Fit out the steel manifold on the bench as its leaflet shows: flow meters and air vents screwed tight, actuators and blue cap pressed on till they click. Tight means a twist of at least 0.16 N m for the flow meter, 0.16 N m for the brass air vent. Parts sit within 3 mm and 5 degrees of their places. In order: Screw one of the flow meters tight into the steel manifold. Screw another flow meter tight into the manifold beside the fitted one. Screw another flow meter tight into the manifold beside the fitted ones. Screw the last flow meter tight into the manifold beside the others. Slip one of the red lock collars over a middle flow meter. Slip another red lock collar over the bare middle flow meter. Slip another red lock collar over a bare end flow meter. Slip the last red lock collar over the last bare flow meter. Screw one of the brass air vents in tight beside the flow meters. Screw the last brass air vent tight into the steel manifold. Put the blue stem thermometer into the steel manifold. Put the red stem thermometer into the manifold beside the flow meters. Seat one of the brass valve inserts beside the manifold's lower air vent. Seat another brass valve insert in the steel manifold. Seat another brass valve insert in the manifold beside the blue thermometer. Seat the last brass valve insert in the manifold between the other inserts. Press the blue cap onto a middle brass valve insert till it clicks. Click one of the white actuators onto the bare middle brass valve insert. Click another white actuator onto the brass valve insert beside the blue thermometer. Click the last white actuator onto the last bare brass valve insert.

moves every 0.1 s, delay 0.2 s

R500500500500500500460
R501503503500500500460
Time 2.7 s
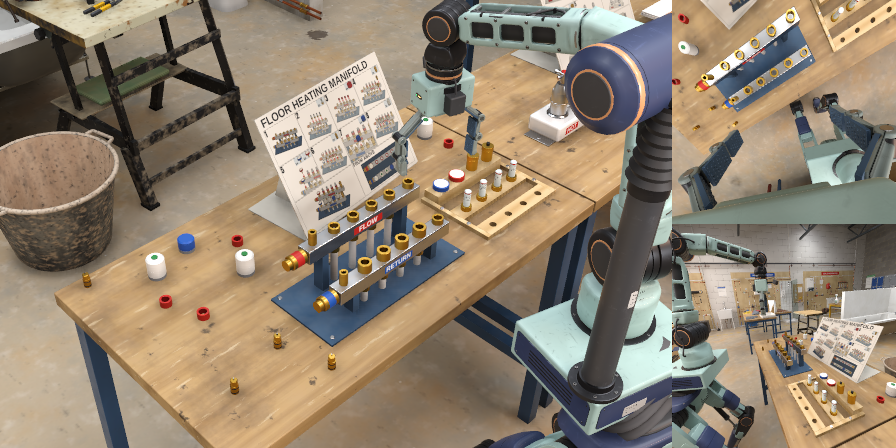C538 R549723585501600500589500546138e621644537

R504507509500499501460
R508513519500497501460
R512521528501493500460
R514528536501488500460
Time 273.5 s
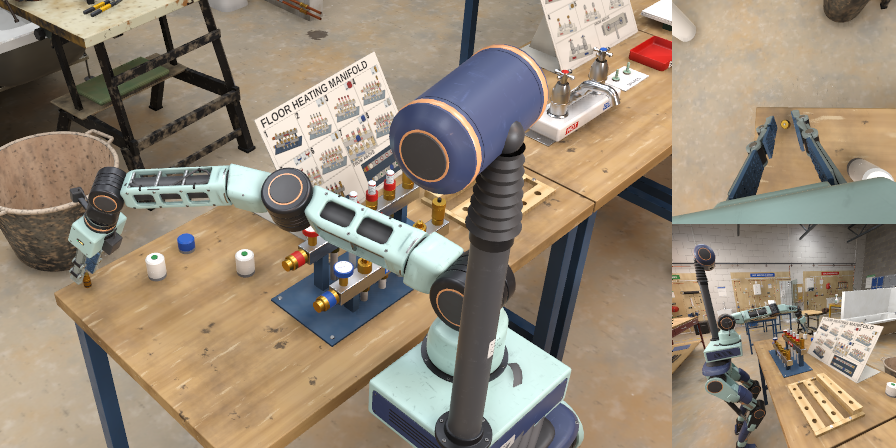C538 R370797593462590522551500586028e482726560

hold
hold
hold
hold
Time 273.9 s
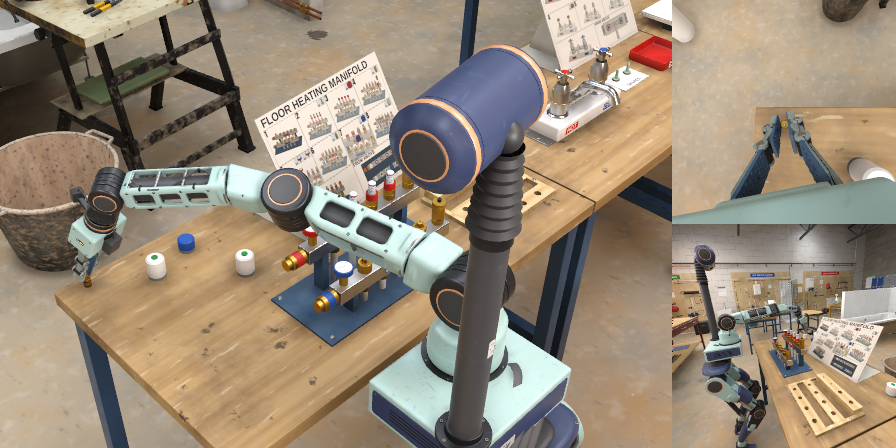C538 R370797593463590522551500586013e482726560

hold
R500492500
R502482500
R513471501
R527464502
R539463503e543456534
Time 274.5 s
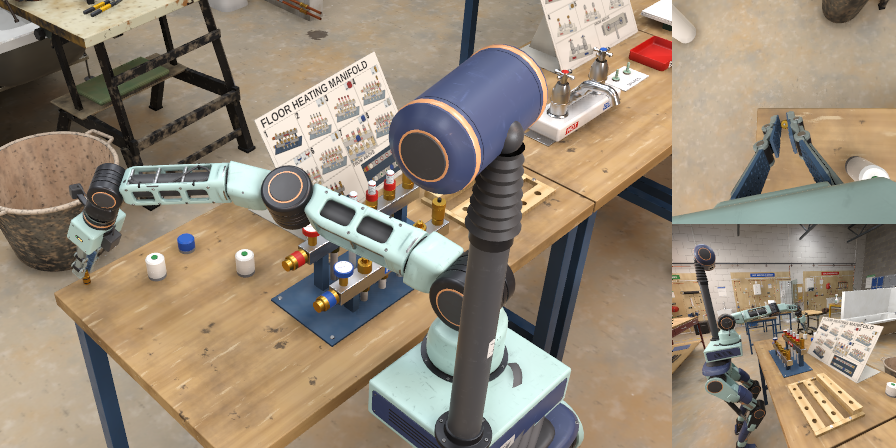C538 R371792593462590522551500586013e485720563

R546465502e547459532
R550468502
R551470502499499499500
R553472502
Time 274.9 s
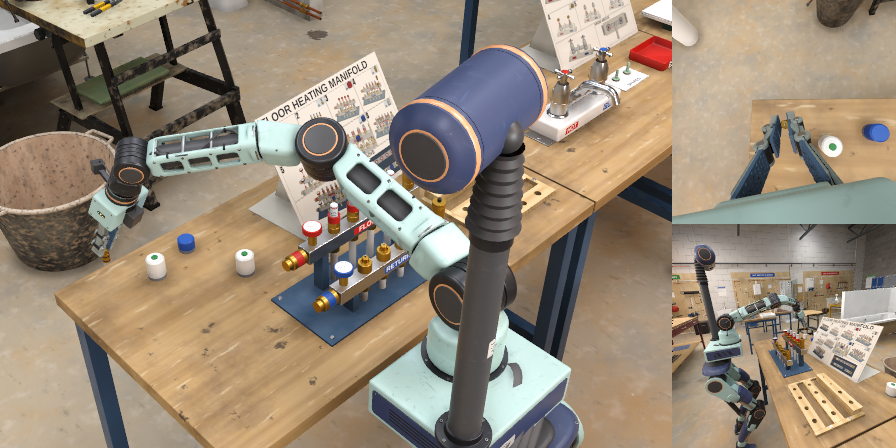C538 R388777595462589523551500586013e505700576

R553473503
R553475503e550471506
R554476503e551474503
R554478503e551475498
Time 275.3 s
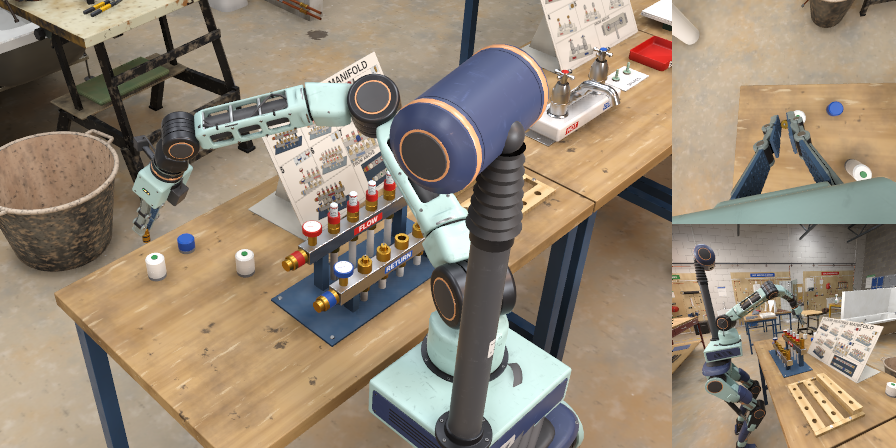C538 R411765596461589523550500586013e527684580

R555479502e553477495
R556479503e553480492
R555481503e553483489
R555482503e553487487
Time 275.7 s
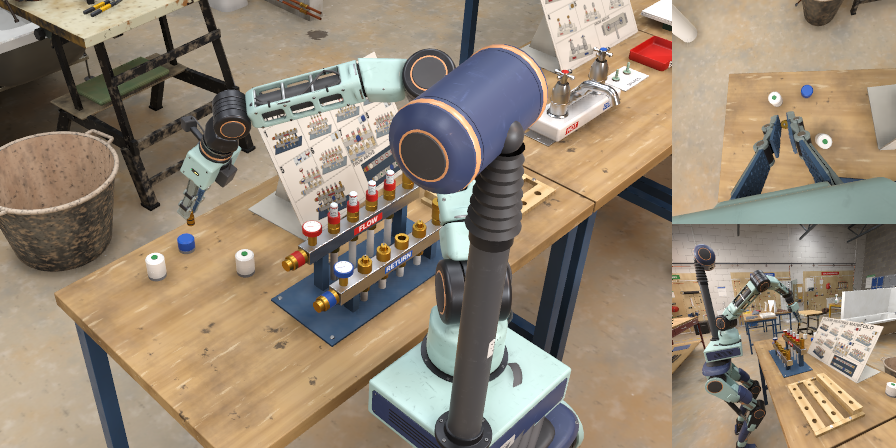C538 R435755597462589523551500586013e551674578

R556483503e554491486
R556485503e554496485
R557486504e555501483
R557488504e555506483
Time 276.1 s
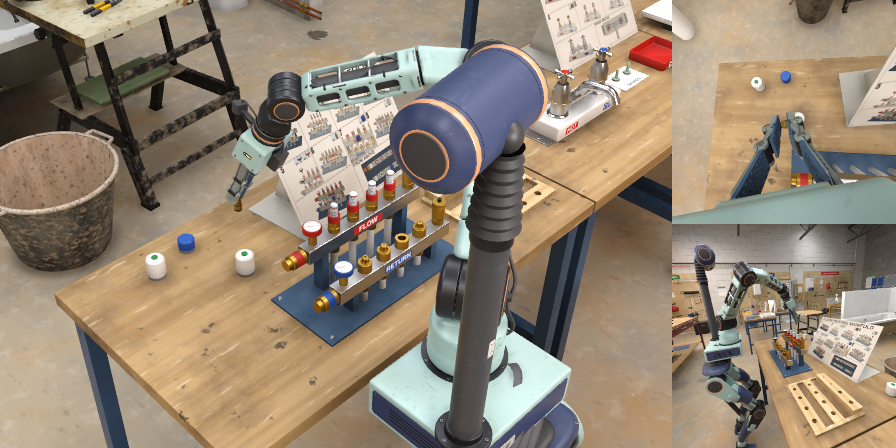C538 R460748598462590523551500586013e575669571

R559489503e556511482
R560491503e555516481
R559494504e553520479
R559497504e550523477
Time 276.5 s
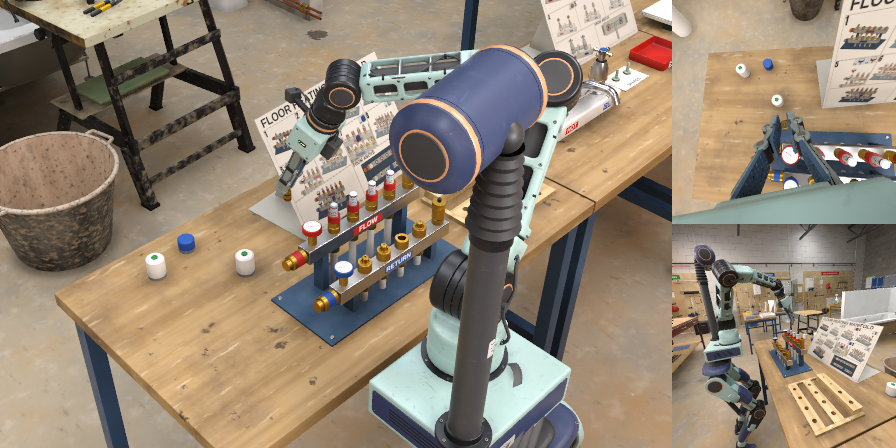C538 R485743599462590522550500586013e600674563

R559501504e548526475
R559506503e545528473
R557512503e541531473
R554522504e537532472
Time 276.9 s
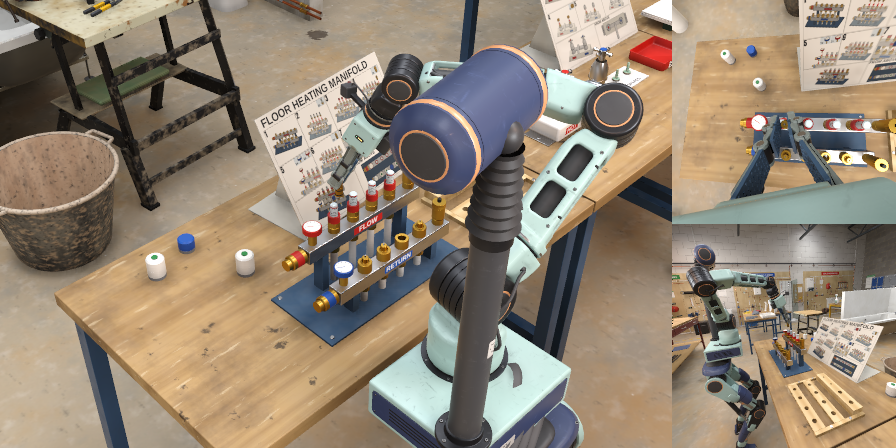C538 R510743601462590522550500586013e621685552

R547531504e531531474
R536540503e523529481
R523543501e515522488
R512536501e509514494
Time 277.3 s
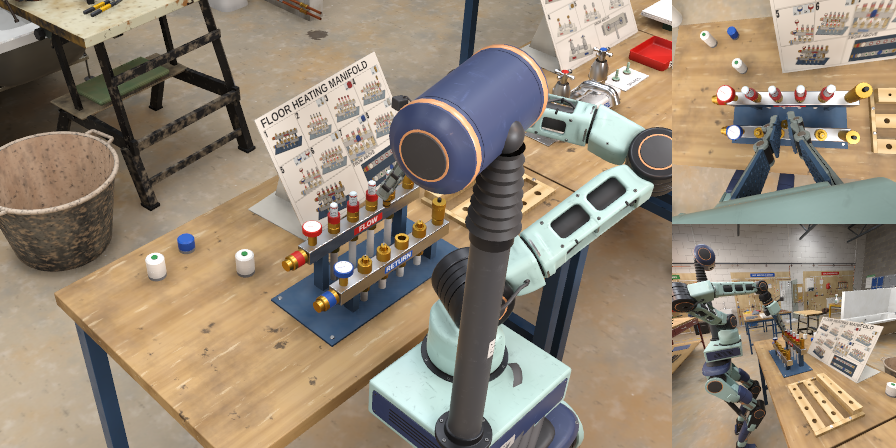C538 R532754602461590522550501587013e635699541

R505523500501501499500e503507499
R501510500e501502500
hold
hold
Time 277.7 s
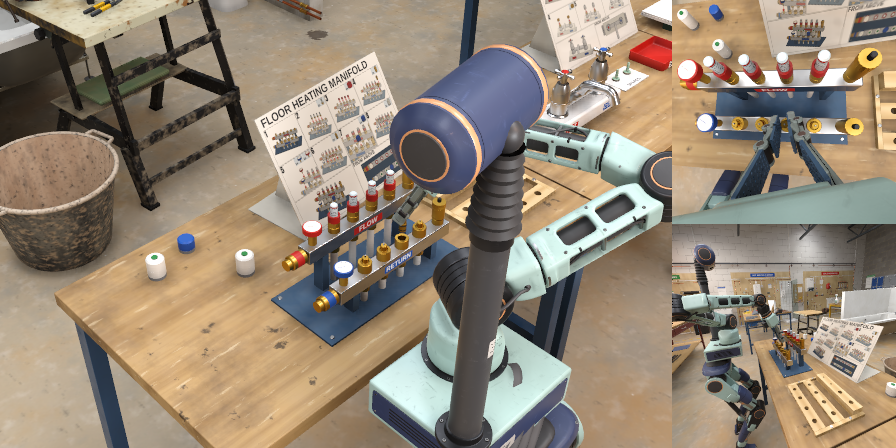C538 R537767602462590522551500586013e638704540

hold
R500504499499500500500
R500509499499499500500
R500509500
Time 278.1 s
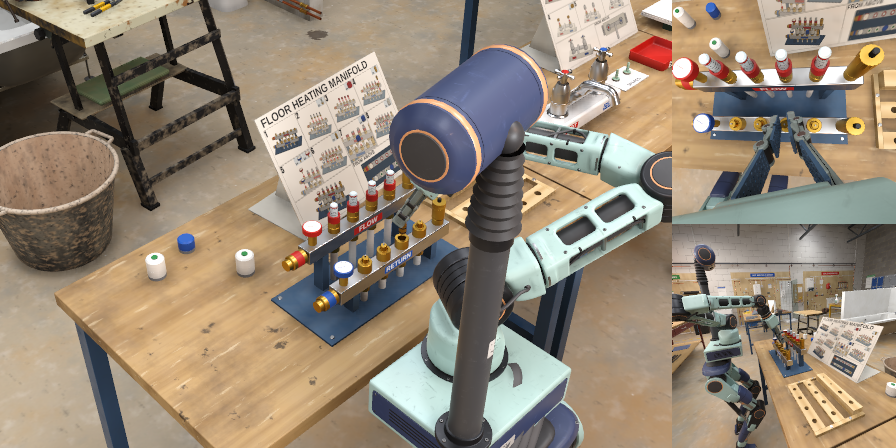C538 R537768602463590522551500586013e637704540

R500508500
R499511499
R500514500
R500512500
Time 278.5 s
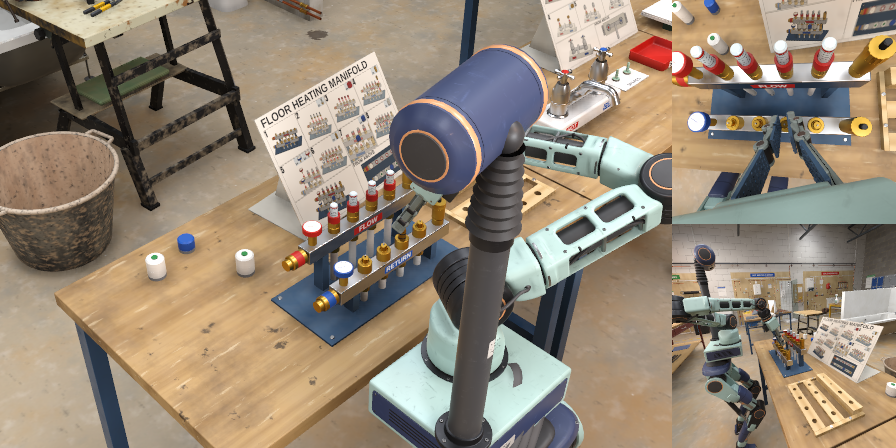C538 R536772602462590521550500587013e638705541

R500507500
R500503500
hold
hold
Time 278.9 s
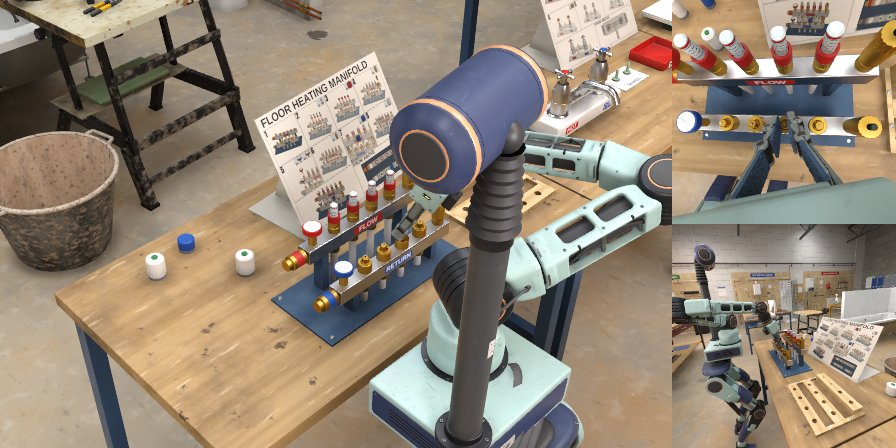C538 R536776602462590522550500587013e638706542

R500501500500500500510
R500501500500500500509
R500501500
hold
hold
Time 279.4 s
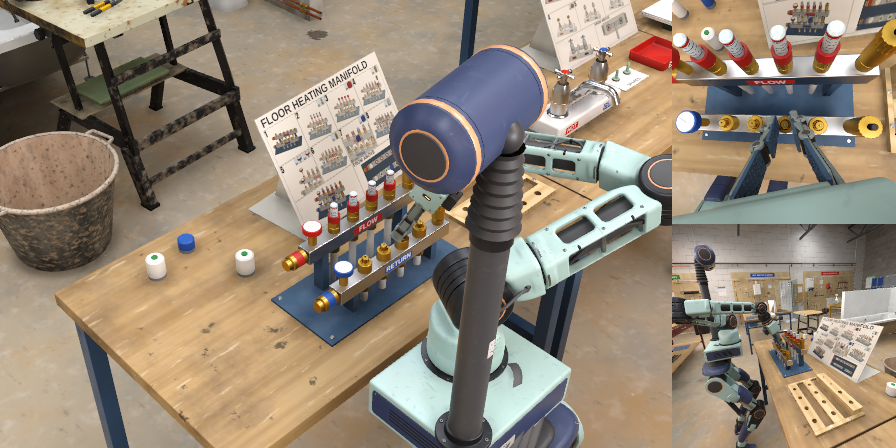C538 R536776602462590522550500587022e638706541

hold
R501492500500501499500
R500481500500501499531
R496465500e496489499
R492452502e492485503
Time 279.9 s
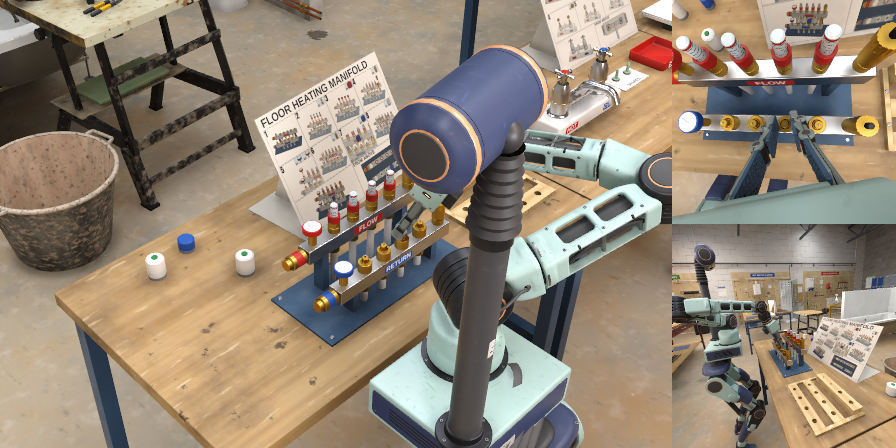C538 R537772602463590522551500586024e637703541

R481450504499500499500e482474515
R468453506497500497500e470466528
R454466509496500495500e457462539
R445480510496499494500e446463544
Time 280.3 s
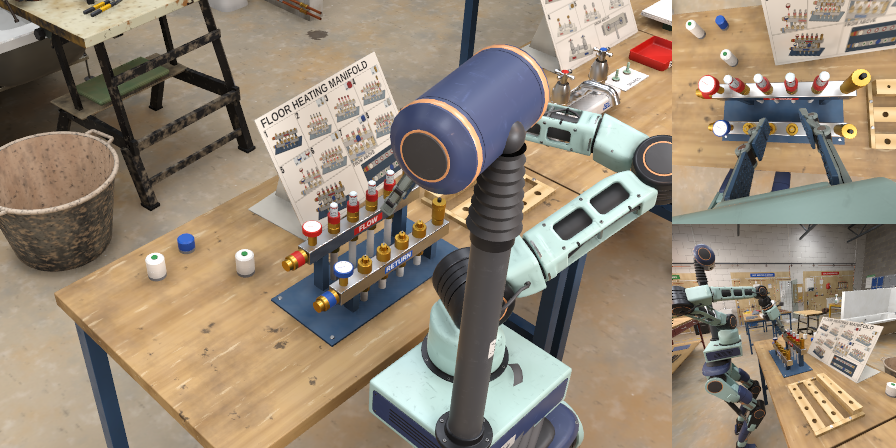C538 R529751604465592521551500586053e630693547

R440493511497499494500e440468545
R439503511497500494500e436476542
R441510512497500494500e435486539
R441515512497500494500e434495537
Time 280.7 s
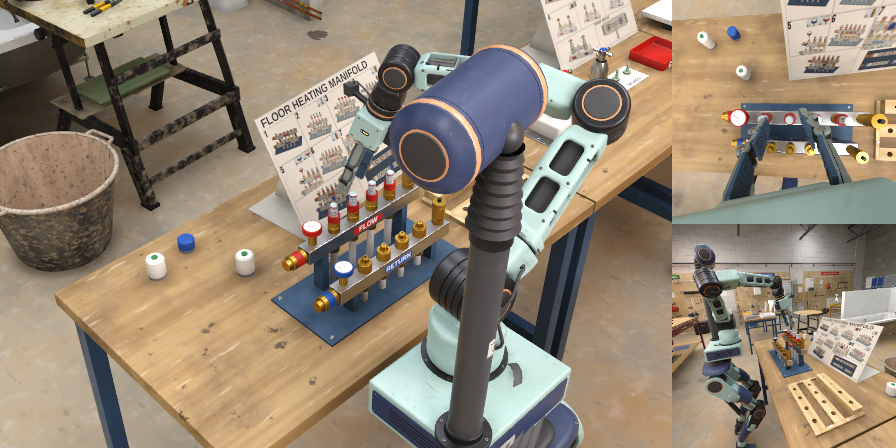C538 R504747608475596514551500586053e604679566

R442520511497500494500e434503535
R444523511497500495500e434510531
R445525511497500495500e436516527
R446527511498500496500e438522523
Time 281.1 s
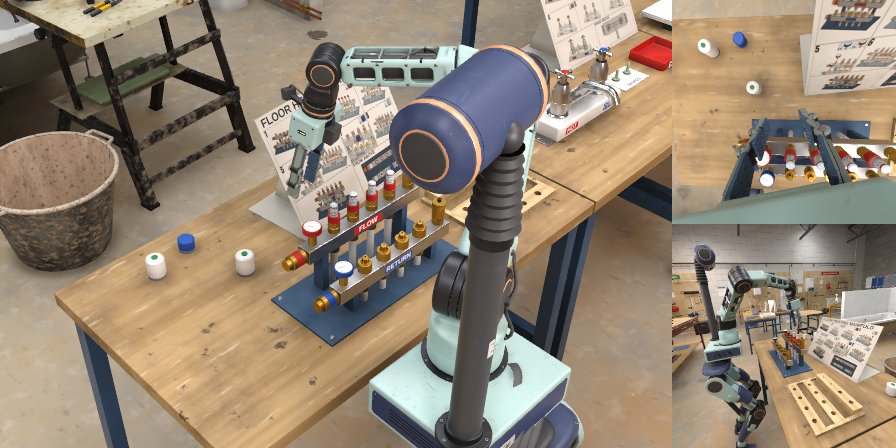C538 R479755613484598508550501586053e574680582

R447529510e443525518
R447530510501501500500e447526512
R448532511e448527508
R449533511501500501500e449530505
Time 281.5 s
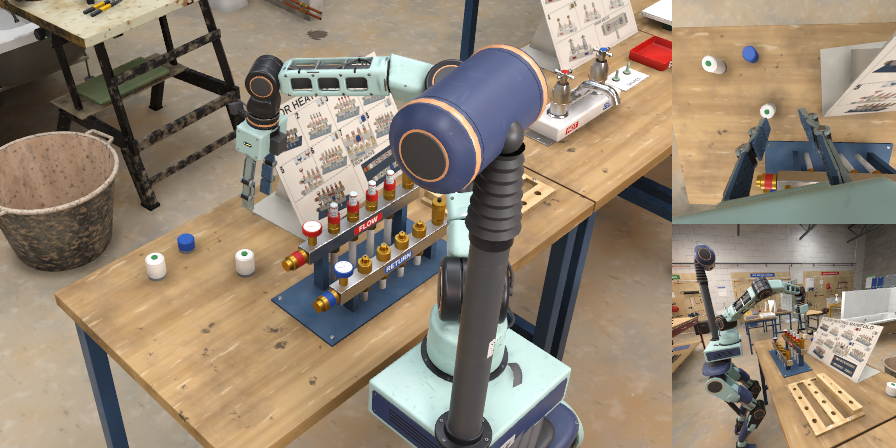C538 R455767617489599506551501586053e547690590

R450535511e449534502
R450537510e449536497
R452538510e449538492
R458536509
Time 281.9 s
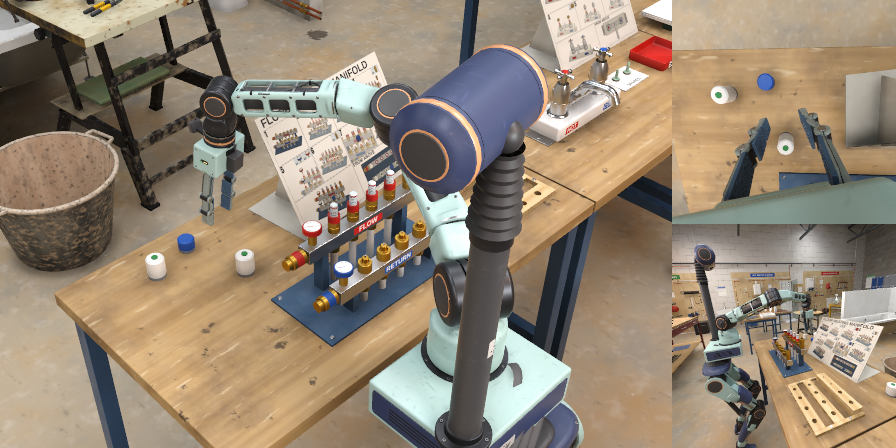C538 R433781621489599505551501586053e523705590

R471530507
R484521505
R494511503
hold
